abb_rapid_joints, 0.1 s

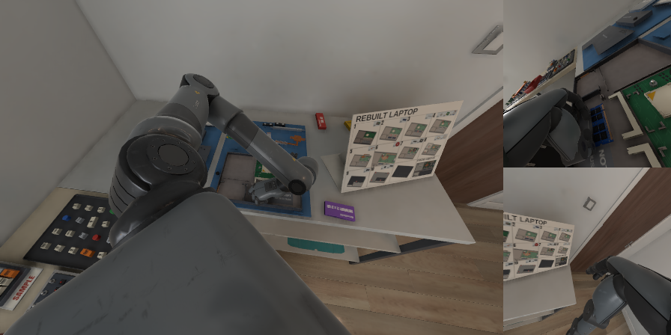R joints 59 75 -27 98 -107 87 -148, 581 -242 374, 0 0 -100, 100 0 0, 96, tips 17 -13 122, 29 106 123, 6 107 125, -18 107 121. L joints 56 65 -86 130 88 -100 -137, 315 229 17, -2 3 -100, 81 -58 -3, 6, tips 17 -31 106, 25 -63 108, 6 -44 75, -13 -40 66. Torso joints 682. Base. Head 48 55. Camera 98 52 606, 39 43 -82, 74 -68 0
T_ROB_R: MoveAbsJ [59.5,74.9,-27.1,98.3,-107.1,87.1,-148.3], vmax, fine, tool0;
T_ROB_R: g_MoveTo 96.0;
T_ROB_R: Set_thumb [16.8,-12.7,121.9];
T_ROB_R: Set_index [29.1,106.0,123.5];
T_ROB_R: Set_middle [5.6,107.0,124.6];
T_ROB_R: Set_ring [-18.0,106.8,121.1];
T_ROB_L: MoveAbsJ [55.6,65.3,-85.7,130.0,88.0,-99.8,-136.6], vmax, fine, tool0;
T_ROB_L: g_MoveTo 5.6;
T_ROB_L: Set_thumb [17.4,-31.1,106.3];
T_ROB_L: Set_index [25.4,-62.7,108.4];
T_ROB_L: Set_middle [5.6,-43.7,75.2];
T_ROB_L: Set_ring [-13.1,-40.0,66.2];
Set_torso [681.6];
Set_base [0.0,0.0,0.0];
Set_head [47.5,54.7];

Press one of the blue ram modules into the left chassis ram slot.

T_ROB_R: MoveAbsJ [59.8,74.6,-27.3,98.0,-107.3,87.3,-148.3], vmax, fine, tool0;
T_ROB_L: MoveAbsJ [55.5,65.4,-85.9,128.7,88.0,-99.8,-138.1], vmax, fine, tool0;
T_ROB_L: g_MoveTo 8.4;
T_ROB_L: Set_thumb [16.4,-28.6,109.2];
T_ROB_L: Set_index [25.3,-63.7,109.1];
T_ROB_L: Set_middle [5.6,-44.4,74.7];
T_ROB_L: Set_ring [-13.3,-39.9,66.3];
Set_head [47.4,54.7];
